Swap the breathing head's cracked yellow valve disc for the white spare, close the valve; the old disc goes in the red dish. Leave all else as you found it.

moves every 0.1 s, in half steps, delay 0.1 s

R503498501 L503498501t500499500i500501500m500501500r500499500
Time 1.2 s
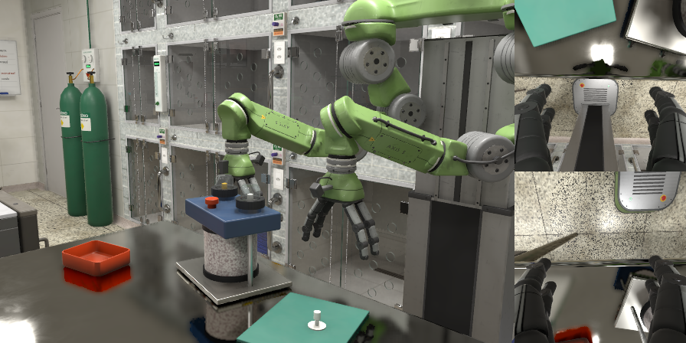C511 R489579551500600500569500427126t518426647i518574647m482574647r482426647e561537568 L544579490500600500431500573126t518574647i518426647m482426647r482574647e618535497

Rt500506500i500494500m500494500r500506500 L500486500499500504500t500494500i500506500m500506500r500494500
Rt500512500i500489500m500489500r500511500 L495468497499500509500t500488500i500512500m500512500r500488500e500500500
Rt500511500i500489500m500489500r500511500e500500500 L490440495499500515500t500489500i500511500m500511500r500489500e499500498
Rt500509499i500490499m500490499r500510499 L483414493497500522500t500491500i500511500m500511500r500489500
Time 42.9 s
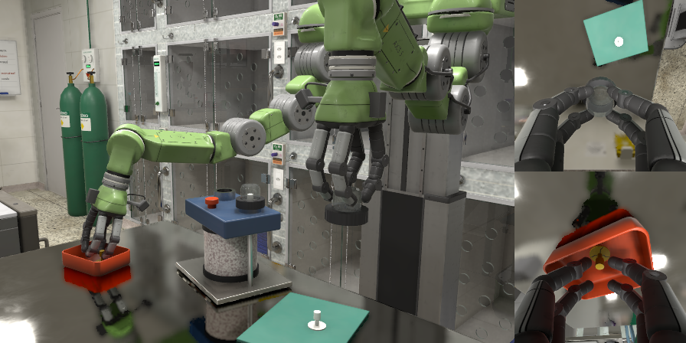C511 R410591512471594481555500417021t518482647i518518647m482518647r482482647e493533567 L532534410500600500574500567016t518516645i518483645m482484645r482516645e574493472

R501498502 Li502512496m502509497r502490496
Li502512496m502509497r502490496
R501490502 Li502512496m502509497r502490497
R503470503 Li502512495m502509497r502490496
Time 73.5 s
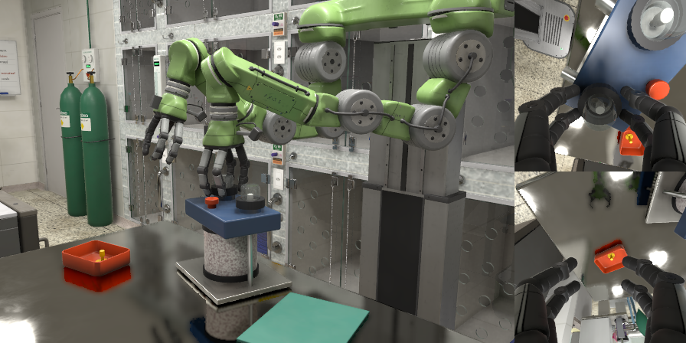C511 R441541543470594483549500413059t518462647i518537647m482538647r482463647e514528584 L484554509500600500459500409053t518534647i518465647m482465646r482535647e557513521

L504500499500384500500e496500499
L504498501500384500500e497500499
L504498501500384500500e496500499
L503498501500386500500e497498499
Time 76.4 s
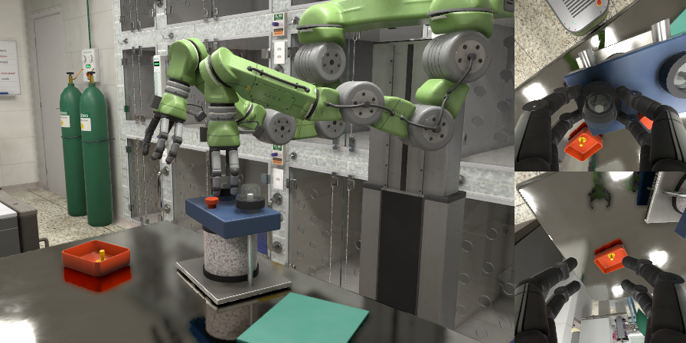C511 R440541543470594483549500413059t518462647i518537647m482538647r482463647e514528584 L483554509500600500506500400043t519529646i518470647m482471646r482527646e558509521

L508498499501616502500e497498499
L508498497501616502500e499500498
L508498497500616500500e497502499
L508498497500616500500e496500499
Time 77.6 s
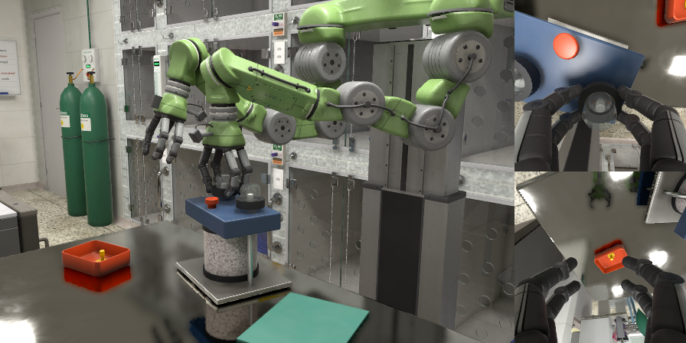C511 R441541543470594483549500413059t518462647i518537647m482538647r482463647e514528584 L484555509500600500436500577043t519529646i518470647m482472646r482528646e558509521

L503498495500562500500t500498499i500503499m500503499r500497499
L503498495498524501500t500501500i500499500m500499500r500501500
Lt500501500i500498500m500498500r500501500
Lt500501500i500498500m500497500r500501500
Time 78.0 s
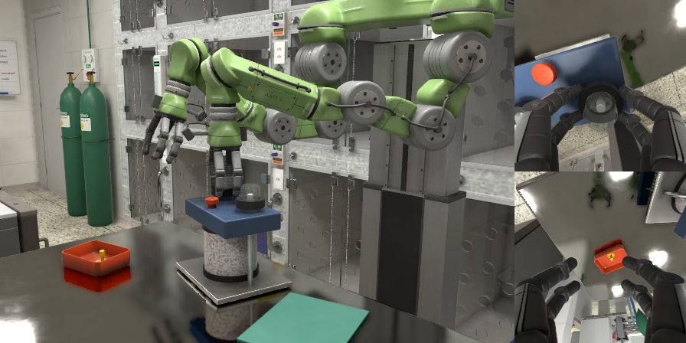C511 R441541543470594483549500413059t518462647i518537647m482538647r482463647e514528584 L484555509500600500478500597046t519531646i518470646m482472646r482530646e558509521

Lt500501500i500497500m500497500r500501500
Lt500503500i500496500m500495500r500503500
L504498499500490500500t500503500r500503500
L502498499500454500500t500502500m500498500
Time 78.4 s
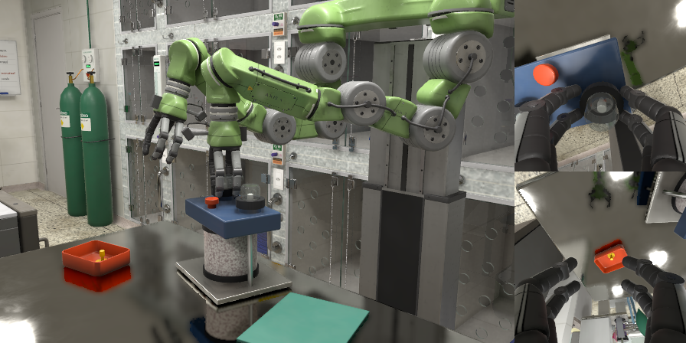C511 R441541543470594483549500413059t518462647i518537647m482538647r482463647e514528584 L484555509500600500477500597052t519534647i518466646m482467646r482532647e558509521

L503498501500416500500t499500500r500502500
L503500501500396500500t500499500r500501500
L504500501500388500500r500499500
L504498501500384500500m500499500r500501500e495512497
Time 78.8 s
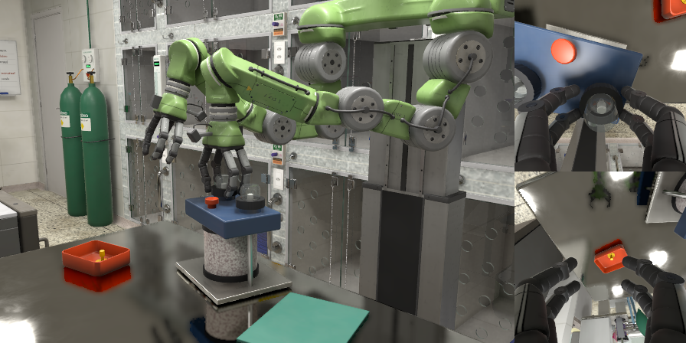C511 R441541543470594483549500413059t518462647i518537647m482538647r482463647e514528584 L484555509500600500426500568054t518535647i518465646m482466646r482534646e558512521

L504498501500384500500e497502499
L504498501500384500500e497498499
L504500501500384500500m500499501e497500499
L502498499500384500500e497498499
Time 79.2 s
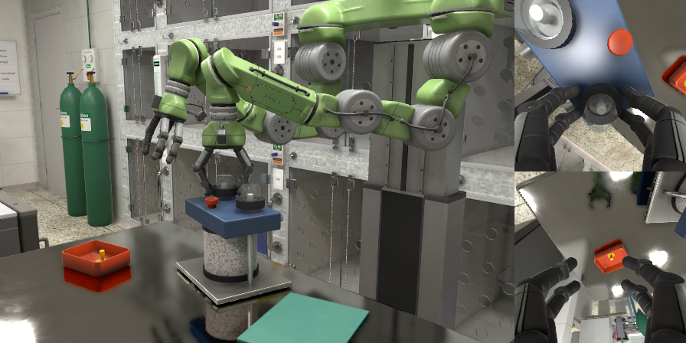C511 R441541543470594483549500413059t518462647i518537647m482538647r482463647e514528584 L484554509500600500400500491054t519535647i518465646m482466646r482535646e557513521

L502498499500384500500e496498499
L502498499500384500500e497498499
L504500501500384500500
L504498501500386500500e494502500
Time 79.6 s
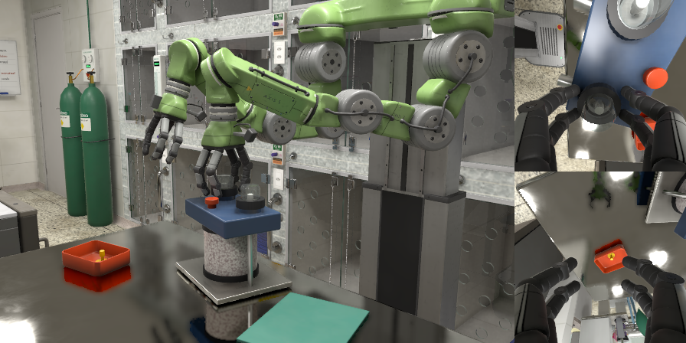C511 R441541543470594483549500413059t518462647i518537647m482538647r482463647e514528584 L483554509500600500440500420054t519535647i518465646m482465647r482535646e557513521

L504498501499386498500e496498499
L504498501500384500500e496496499
L504500499500384500500e496500499
L502498499500384500500e496498499
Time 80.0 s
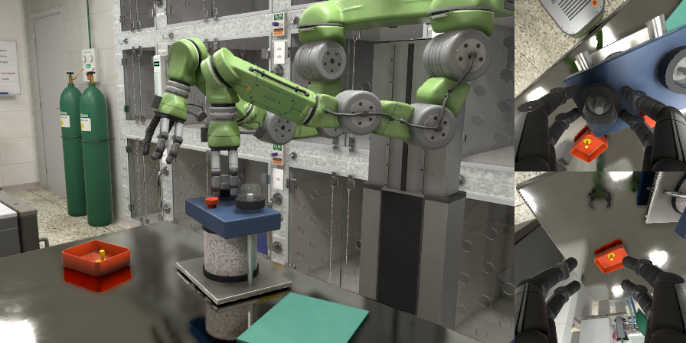C511 R441541543470594483549500413059t518462647i518537647m482538647r482463647e514528584 L484555509500600500519500402054t519535647i518465646m482465647r482535646e557514521

L504498499500384500500e496500499
L504498501500384500500e497502499
L504498501500384500500e497500499
L503498501500384500500e497500499
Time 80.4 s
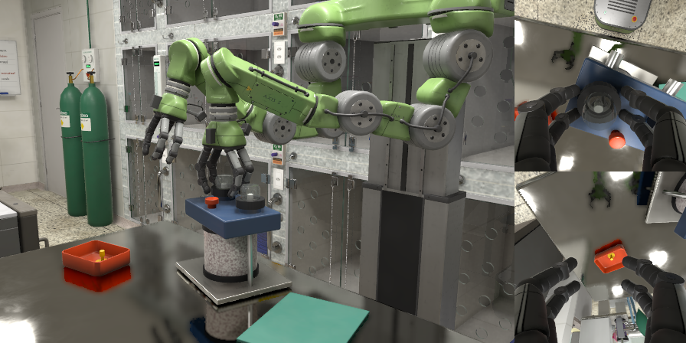C511 R441541543470594483549500413059t518462647i518537647m482538647r482463647e514528584 L484554509500600500585500448054t519535647i518465646m482465647r482535646e557514521

L502498499500384500500e497500499
L504500499500384500500e497500499
L504498499500386500500
L504500501500390500500e496514499
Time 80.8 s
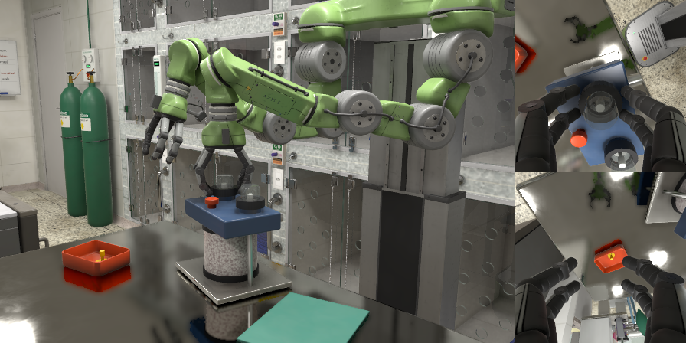C511 R441541543470594483549500413059t518462647i518537647m482538647r482463647e514528584 L484555509500600500596499528054t519535647i518465646m482465647r482535646e557514521

L504498501500404500500t500497500i500503500m500504500r500497500
L504498501500440500500t500495500i500505500m500505500r500495500
Lt500495500m500505500
L504500501500496500500t500498500i500505500m500506500r500495500
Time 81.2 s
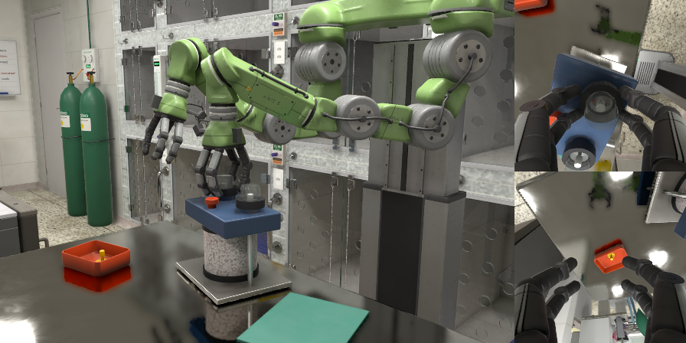C511 R441541543470594483549500413059t518462647i518537647m482538647r482463647e514528584 L484554509500600501566499575048t519532647i518468646m482468647r482532647e556516520

Lt500501500i500505500m500506500r500495500
Lt500501500i500499500m500501500r500499500
Lt500495499i500506499m500506498r500495499
Lt500490498i500512497m500512496r500488497
Lt500487497i500516496m500516495r500484496
L502498499501526502500t500489497
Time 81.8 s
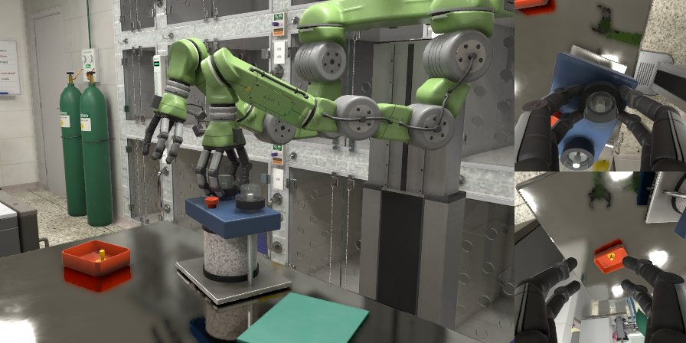C511 R441541543470594483549500413059t518462647i518537647m482538647r482463647e514528584 L484555509500600501566499575044t519530647i518470646m482472646r482529646e556517521

L502498499501568502500
L504498499498598501500
L504498501498612501500
L504498501501616502500
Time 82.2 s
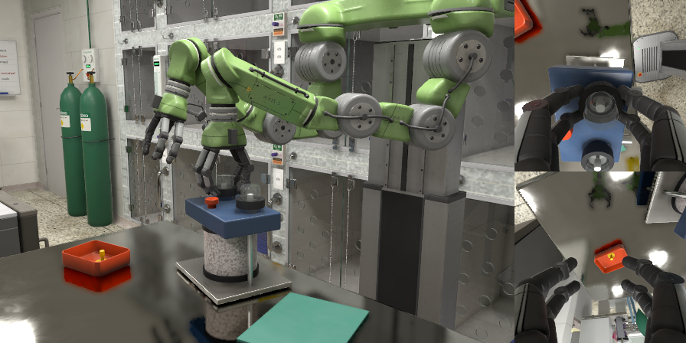C511 R441541543470594483549500413059t518462647i518537647m482538647r482463647e514528584 L484555509500600500590500543043t519529646i518470646m482473646r482528646e557515521

L504498499503616501500
L504498501500616500500
L504498501498616501500
L504498501501616502500
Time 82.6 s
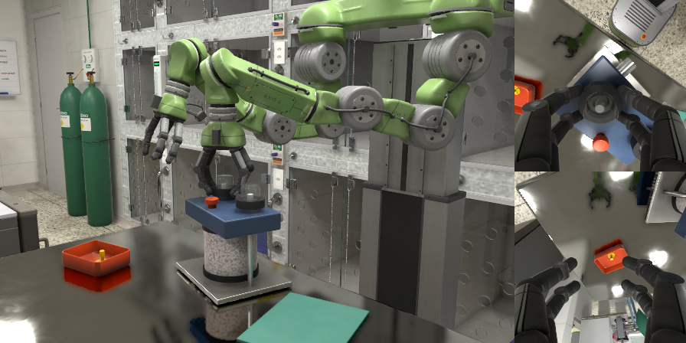C511 R441541543470594483549500413059t518462647i518537647m482538647r482463647e514528584 L483555509500600501592500462043t519529646i518470646m482472646r482528646e558511521

L506498498501614502500e497496499
L506498498500616500500e495502497
L506498498500616500500e496500499
L506498498500616500500e497498499
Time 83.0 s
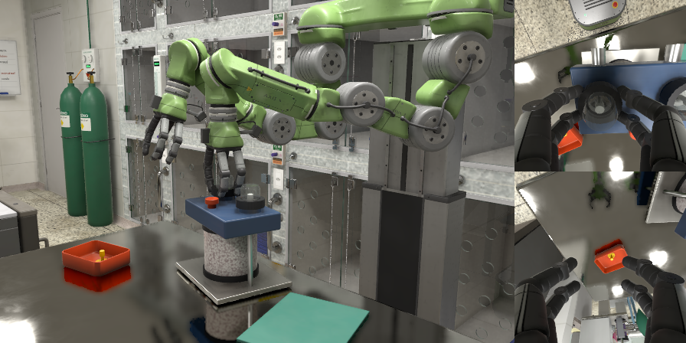C511 R440541543470594483548500413059t518462647i518537647m482538647r482463647e514528584 L483555509500600500534500406043t519529646i518470646m482472646r482528646e558509521

L506498498501616502500e497502499
L506498498500616500500e497502499
L506498498500614500500e497500499
L505498496500614500500e497498499
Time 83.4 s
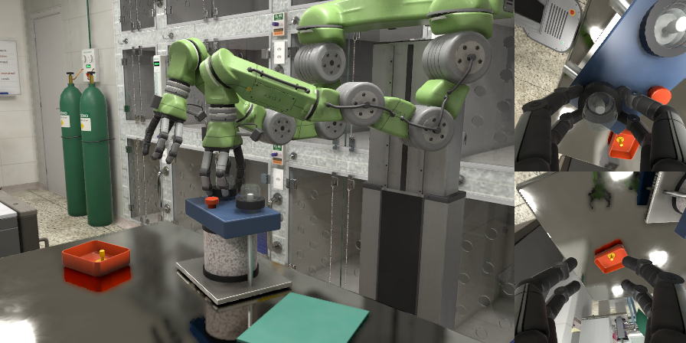C511 R441541543470594483549500413059t518462647i518537647m482538647r482463647e514528584 L483555509500600500453500412043t519529646i518470646m482472646r482528646e558509521

L505498496501616502500e497500499
L505498496501614502500e497502497
L505498496500608500500e497498499
L504498494500580500500
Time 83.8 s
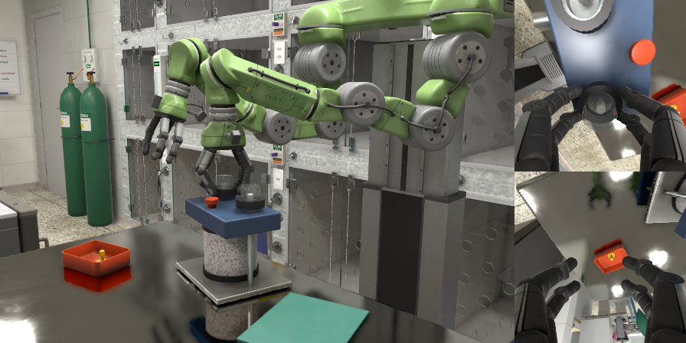C511 R441541543470594483549500413059t518462647i518537647m482538647r482463647e514528584 L483555509500600500403500474043t519529646i518470646m482472646r482528646e558509521

L504498494500538500500
hold
hold
Re497498499 L503498495498534501500e496508499
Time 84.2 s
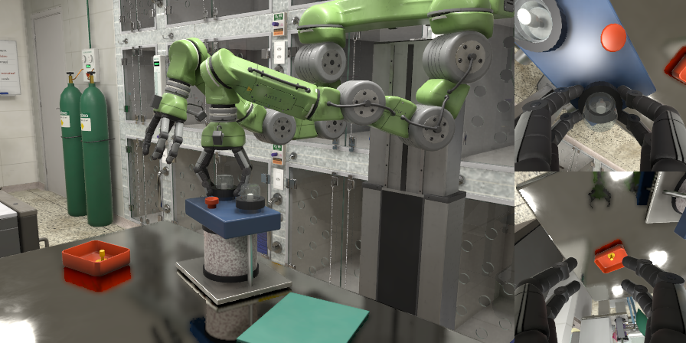C511 R441541543470594483549500413059t518462647i518537647m482538647r482463647e514528584 L484555509500600500401500511043t519529646i518470646m482472646r482528646e558508521

L503498495498568501500e496508499
L504498494500584500500t499491498i501516496m501514496
L503496495500582500500
L503498495500558500500i501516496m501512497r501483496
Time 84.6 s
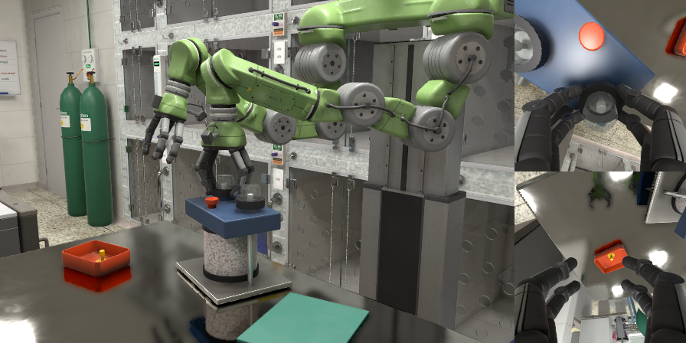C511 R441541543470594483549500413059t518462647i518537647m482538647r482463647e514528584 L484555509500600500411500545041t522527646i518471646m482474646r482529646e558509521

L502498499500530500500i501512497m501513497r501483496
Lt496495498i501511497m501513497r501480495
Li501511497m501513497r501478494
Li501511497m502513497r501478494
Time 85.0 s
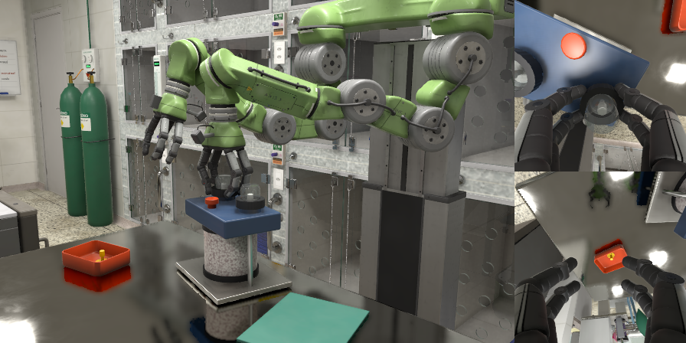C511 R441541543470594483549500413059t518462647i518537647m482538647r482463647e514528584 L484555509501600500422500563036t522526646i518474646m482473646r482532647e558508521

Li502511497m502513497r502478494
Lt499497500i501506499m501507499r501489498
L503498501501510502500t500501500i500501500m500501500r500500501
L503488501i500499500m500499500r500501500
L503470501500510500500t499503500i500499500m500498500r500502500
L503440501t498503500i500498500m500497500r500502500
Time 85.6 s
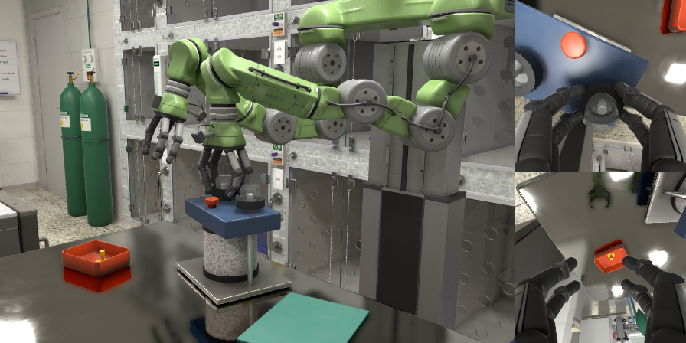C511 R441541543470594483549500413059t518462647i518537647m482538647r482463647e514528584 L484555509500600500423500563037t524526646i518472646m482473647r482533647e559508521

L506412500499506503500t499502500i500498500m500498500r500503500
L520412504499498509500t498509500i500492500m500492500r500508500
L538426506498490520500t497515500i500486500m500486500r500512499
L551444508496486527500t497518500i500482500m500483499r500516499
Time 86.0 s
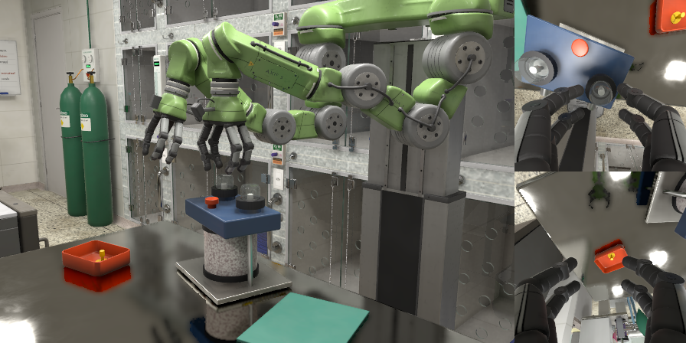C511 R440541543470594483549500413059t518462647i518537647m482538647r482463647e514528584 L484540509497600500424498565046t522531646i518469646m482468647r482537647e560499521

L555458507497484528500t498514500i500485500m500486499
L549470507497486524500m500491500r500506500
L535482505499488517500r500501500
L520490502501494508500
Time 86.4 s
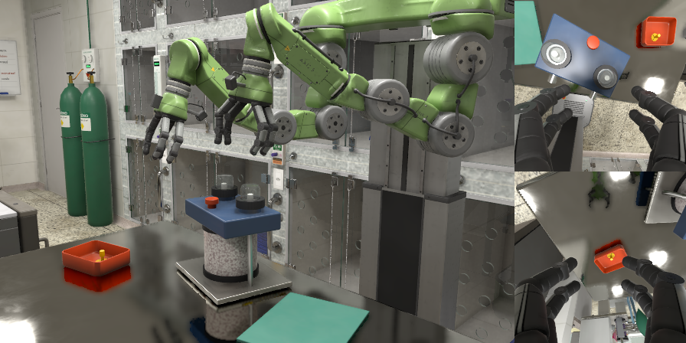C511 R441541543470594483549500413059t518462647i518537647m482538647r482463647e514528584 L494530511478597496420484557082t519550646i518451646m482451646r482551647e572509523

L509498501
hold
hold
L504498501500498500500
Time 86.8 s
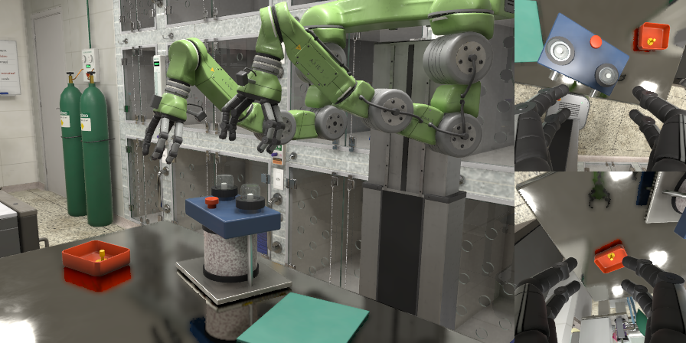C511 R440541543470594483549500413059t518462647i518537647m482538647r482463647e514528584 L496529511474597496419481555084t519550646i518450646m482449647r482551647e574513524

hold
hold
hold
hold
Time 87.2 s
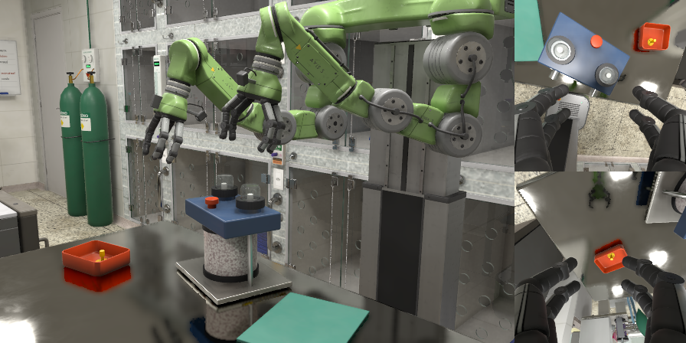C511 R441541543470594483549500413059t518462647i518537647m482538647r482463647e514528584 L496528511474597496418481555084t519550646i518450646m482449647r482551647e574513524

hold
hold
hold
hold
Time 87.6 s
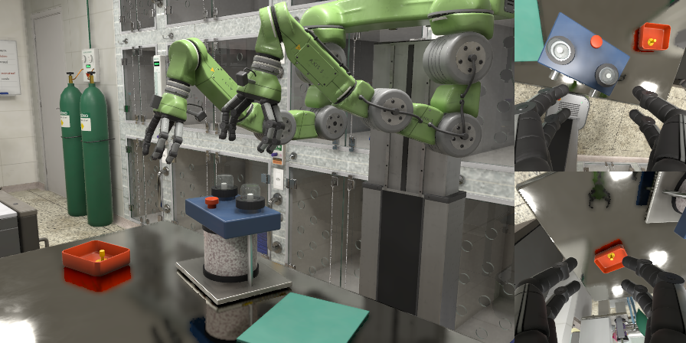C511 R441541543470594483549500413059t518462647i518537647m482538647r482463647e514528584 L496528511474597496418481555084t519550646i518450646m482449647r482551647e574513524

hold
hold
hold
hold
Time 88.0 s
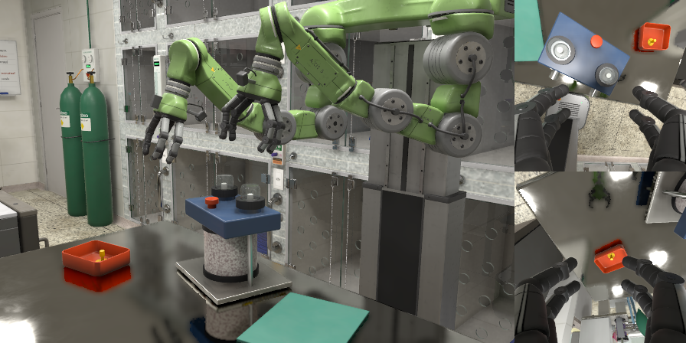C511 R441541543470594483549500413059t518462647i518537647m482538647r482463647e514528584 L496528511474597496418481555084t519550646i518450646m482449647r482551647e574513524

done
